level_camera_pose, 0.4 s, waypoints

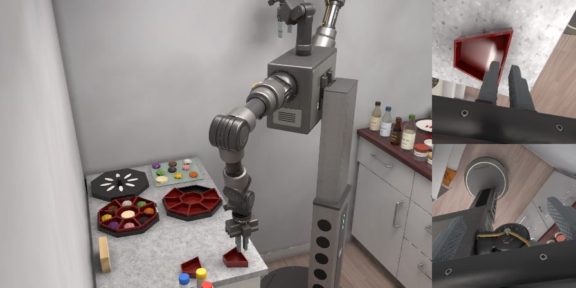R 312 398 2087, 0 100 0, 48 0 88, 110. L 61 1021 1302, 0 100 0, 93 0 38, 15. Base. Camera 1936, -1 42 91, 100 3 0
R578599772500600500548500588110 L515755576500600500593500538015 B500500500

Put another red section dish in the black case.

R578599772499600500548500588110 L515761575500600500593500538015 B500500499
